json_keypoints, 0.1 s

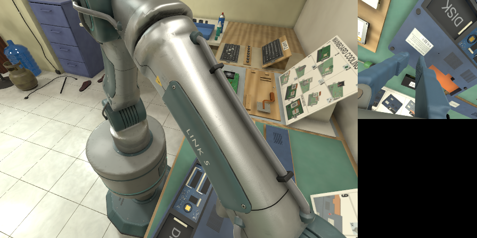R 400 -390 912, 1 -3 -100, -7 100 -3, 20. Base. Camera 291 -409 1360, -10 69 -72, 99 16 2
{"arm": {"points": [399.2, -386.0, 1032.3, 401.9, -409.9, 913.1, 399.1, -370.0, 911.7]}, "base": [0.0, 0.0, 0.000]}

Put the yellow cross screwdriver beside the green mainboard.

{"arm": {"points": [363.7, -433.4, 1031.9, 361.7, -455.0, 912.2, 365.9, -415.1, 911.6]}}
